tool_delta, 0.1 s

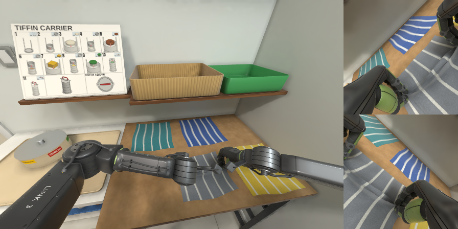R 243 506 309, 0 100 1, -27 -1 96, 0, tips 18 44 123, 22 56 123, 6 48 126, -10 43 56, -22 42 51. L 50 505 284, -1 100 1, 0 1 -100, 0, tips 17 -33 123, 24 -46 124, 6 -43 123, -10 -43 56, -22 -41 51. Base. Head -9 34. Camera 1324, 0 57 82, 100 0 0

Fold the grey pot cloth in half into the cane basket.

R502500487t501525487i499492497m497484490r500500500l500500500 L499499488500500500500t502473489i495512493m498510493r500500500l501501501 B500500500
